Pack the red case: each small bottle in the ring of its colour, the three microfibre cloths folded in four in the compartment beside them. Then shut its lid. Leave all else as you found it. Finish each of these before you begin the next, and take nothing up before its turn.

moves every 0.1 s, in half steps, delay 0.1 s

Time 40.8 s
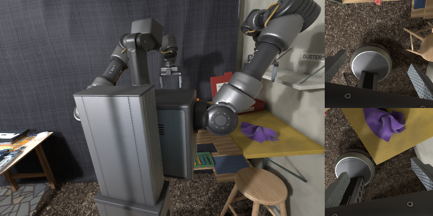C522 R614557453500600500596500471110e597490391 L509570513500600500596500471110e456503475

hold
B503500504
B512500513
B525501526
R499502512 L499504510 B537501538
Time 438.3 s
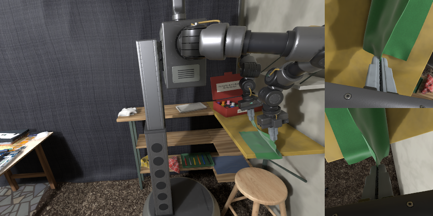C522 R618618417522598499597478496002e613514368 L620618471522598498403522504002e617513519

R474528501501502494500 L475528505501502494500e496542503
R476528501 L479526506
R478528501 L480528502
R480528502500500498500 L482528502e494536503
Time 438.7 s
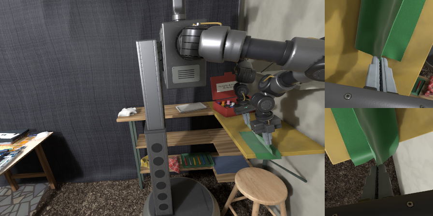C522 R613624417525597499597475495002e612522367 L615624471525597499403525505002e616521519

R482528500 L484528502e493544511
R482528500 L485528504e493540511
R482530500 L486530502
R484530500 L486530502
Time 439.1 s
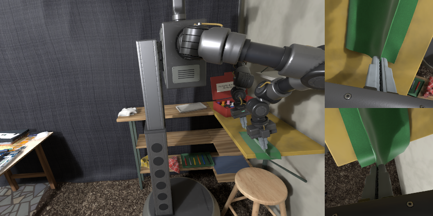C522 R609630417526597499596474495002e610528367 L612630472525597499403525505002e615529520

R484530500 L486530500
R484528500 L486528500
R486524500 L488524503
R492518501e490522497 L490518503e493524507
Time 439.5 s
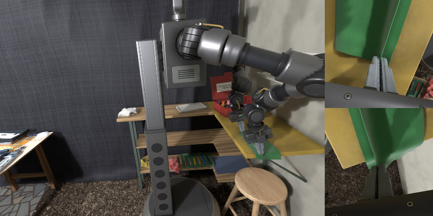C522 R606636417526597499596474495002e608534367 L609636472525597499403525505002e613534519

R494510501e493514495
Re496506498
L500500500
hold
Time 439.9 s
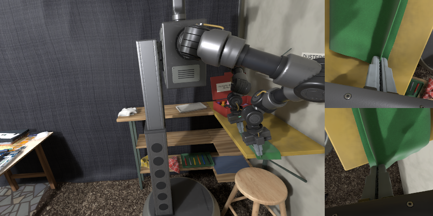C522 R605638417526597499596474495002e607537367 L608638472525597499403525505002e612537520

hold
R500498500500500500520 L500498500500500498520
R500496500500500500522 L500496500500500498522
R500496500
R500496500500500500522 L500496500498500500520
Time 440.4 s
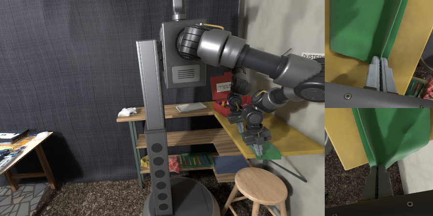C522 R605637417526597499596474495004e607537367 L608637472526597499404526505006e612537520

R500496500 L500496500
L500496502500500500500
hold
L500500500
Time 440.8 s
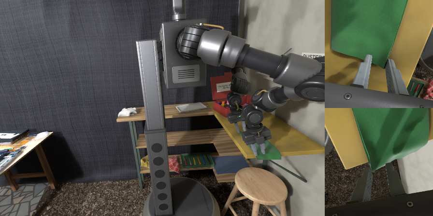C522 R605637417526597499596474495026e607536366 L608637472526597498404526505026e612537520

hold
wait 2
R500490500498500500503 L500490500500500500503
R500480500498500500508 L500480500500500500507
R500468500500500500500 L500468500
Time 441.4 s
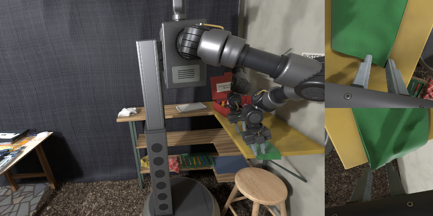C522 R605636417526597499596474495026e608536367 L608636472526597499404526505026e613536520

R498460500500500500511 L500460502500500500506
R500456500500500500500 L500454500
R500456502500500500503 L500456500500500500503
R500464500 L500464500
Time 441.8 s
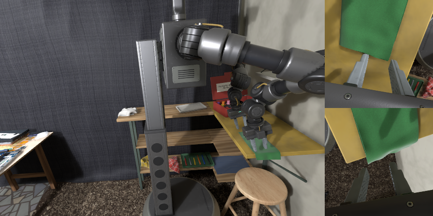C522 R605629417526597499596474495037e610531368 L608629472526597498404526505037e614531521

R500474500 L500476500
R500486500 L500486500
hold
hold
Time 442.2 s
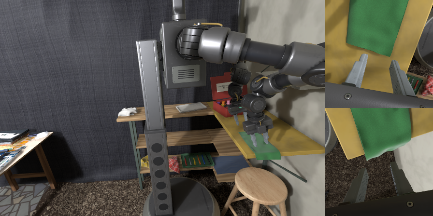C522 R605623417526597499596474495040e611526368 L608623472526597498404526505040e615527521

hold
R503500508500494502500 L497494506500500502500
R506498517500486504500 L496484514500500504500
R509496527497476506500 L495474524501498506500e510472519
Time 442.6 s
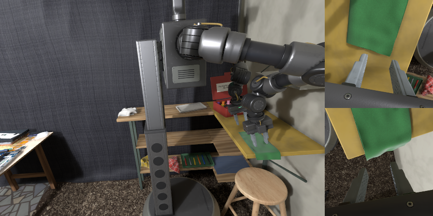C522 R605623418526597499597474497040e611526369 L608623473526597498403526505040e616527521

R510494533497470506500 L492466529501498508500e512454518
R512494538497466506500 L492462533501498508500e514442520
R514494538497466508500 L492462533501498510500e511448526
R512494538497466508500 L492462533501498510500
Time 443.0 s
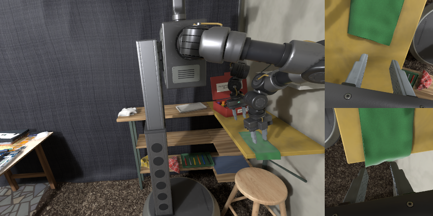C522 R607622424522598502596478516040e613525372 L607616478521598499402521504040e618519525

R512494538499466508500 L492462533501498510500
R512494538499466508500 L492462533501498508500
R514496538497468508497 L490462531501498508500
R510498537497468508500 L488462529501498510500
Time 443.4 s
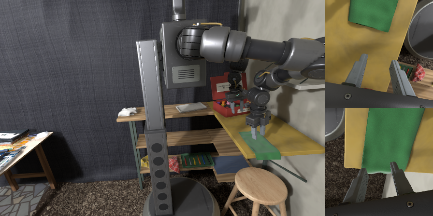C522 R610621432515599505591484539040e615523376 L605608485515599499401515502040e619511532

R510498535497466506500e512490534 L489462527501498510500
R510500537497466506500e514486534 L491466523499498508500
R510502537497466508500 L492472519
R509504539497466506500 L490476515502500504500e500470514
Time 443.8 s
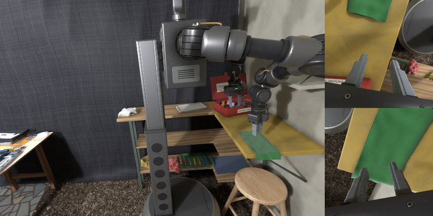C522 R612621439509599506579489560037e618521384 L603601490509600499400509501040e620505539

R509506541498466504500 L490474513502500504497e499464508
R509510543498466502500 L490474513e499464510
R509514543496466502500 L490474513500500504500
R507516545496466502500 L488476513
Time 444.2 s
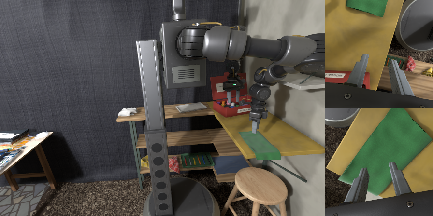C522 R614622447504600505563493577037e620521393 L601595493506600500400506501037e619499542

R507516545498466502500 L488474513500500504500
R507516543498466500500 L491474511
R507518543498466500500 L491474509502500504500
R507518545496466502500 L489474511502500504500
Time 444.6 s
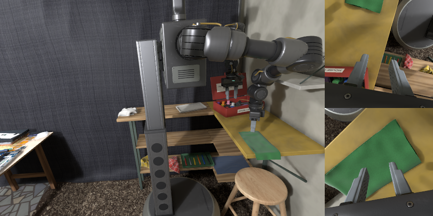C522 R615625456502600504543496590037e621523403 L599590496504600499400504501037e619494545

R507516545496466502500 L489474511500500504500
R509516545496466502500 L488474513500500504500
R507516541498468502500 L488474513
R506514535498474500500 L491478509502500502500
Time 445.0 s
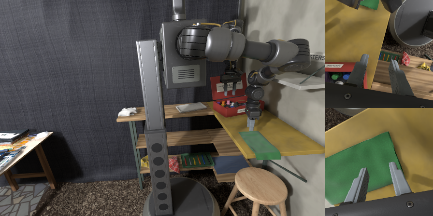C522 R617629466501600501519499598037e620524415 L597585498502600499400502501037e618490548

R505510525500480500500 L494484503
R503504512500488500500 L496492502500500502500
hold
hold
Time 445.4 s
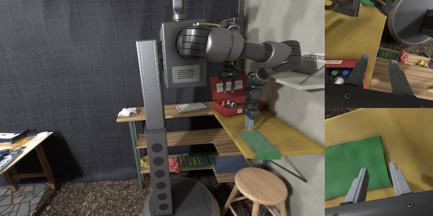C522 R618631471500600500504500600037e619525422 L595581499501600500400501501037e617487549

hold
R500506500
R500512500
R500522500
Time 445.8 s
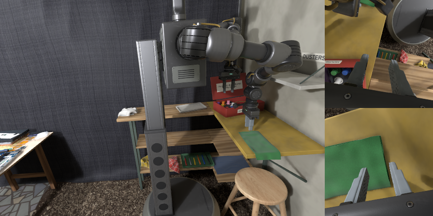C522 R618632471500600500504500600037e619526422 L595582499500600500400500501037e617487549

R500526500
R500528500
R500522500
R500518500
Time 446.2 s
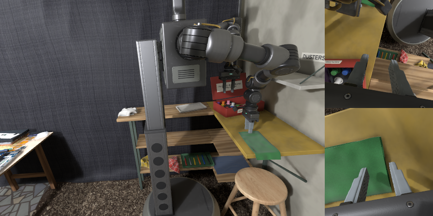C522 R618637471500600500504500600037e618529423 L595582499500600500400500501037e617487549

R500512500
R500508500
R500506500
hold
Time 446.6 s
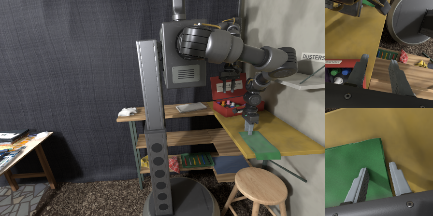C522 R618639471500600500504500600037e618531423 L595582499500600500400500501037e617487549

hold
R498504500500500500493
Re500498502
hold
hold
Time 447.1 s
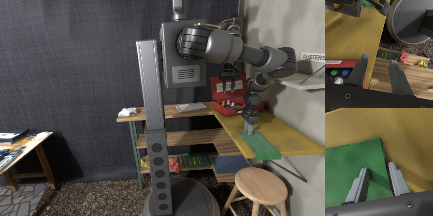C522 R618640471500600500504500600030e618531424 L595582499500600500400500501037e617487549

hold
R500502500500500500490
R500502500500500500490
hold
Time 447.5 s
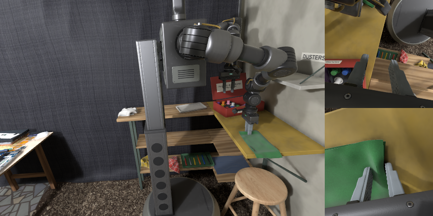C522 R618640471500600500504500600021e618531424 L595582499500600500400500501037e617487549

hold
R500502502502500500494
hold
hold
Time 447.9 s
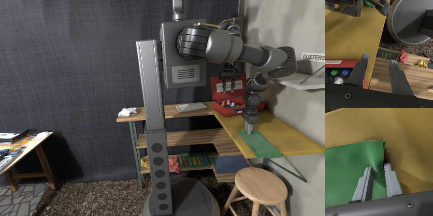C522 R618640471500600500504500600021e618531424 L595582499500600500400500501037e617487549

hold
R500504500500502500493
hold
hold
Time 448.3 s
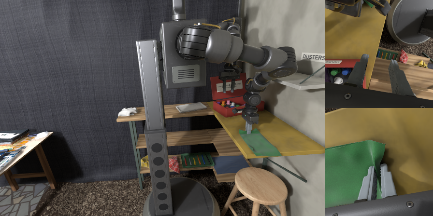C522 R618640471500600500504500600008e618531424 L595582499500600500400500501037e617487549

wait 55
R500502500
R500500500
R500496500
R500492498
R500490498
R500488498
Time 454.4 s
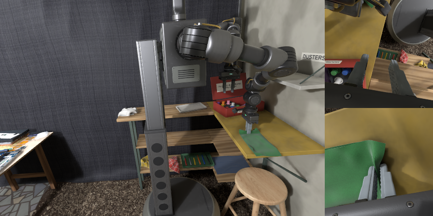C522 R618639471500600500505500600008e618531424 L595582499500600500400500501037e617487549

R499480494
R499470490
R498466486
R498464482502498500500
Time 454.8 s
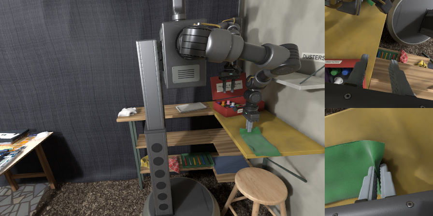C522 R618635470500600500505500600008e619528422 L595582499500600500400500501037e617487549

R497464473504500500500
R498464466508500501500
R499466462508500501500e509466441
R499470460508500501500
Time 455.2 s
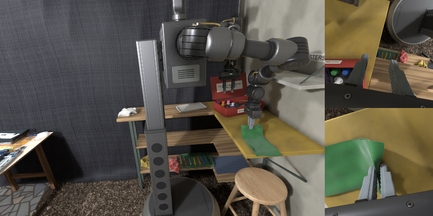C522 R618627465500600503505497600008e621522413 L595582499500600500400500501037e617487550

R497474459510500499500
R497480455510500499500
R498486453512500499500
R498492451512500499500
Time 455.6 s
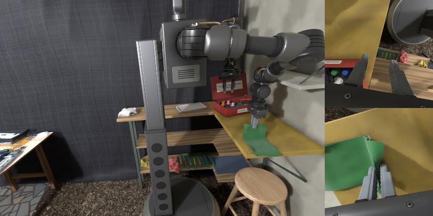C522 R617622456501600509505491599008e622517400 L595582499500600500400500501037e617487550

R498498451512500499500
R498504453514500500500
R497510455516500500500
R495514457516500500500
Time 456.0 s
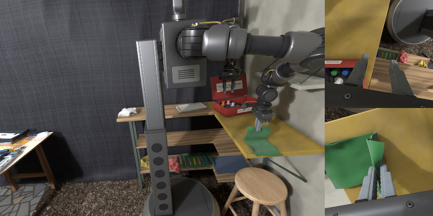C522 R617621447501598518504482598008e619517383 L595582499500600500400500501037e617487550

R497516457516500500500
R499516460516500500500
R498514468514500500500
R499510478512500499500
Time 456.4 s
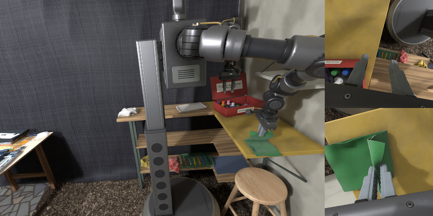C522 R616624438501596529504471596008e612521367 L595582499500600500400500501037e617487550

R499506488
R500502496
hold
hold
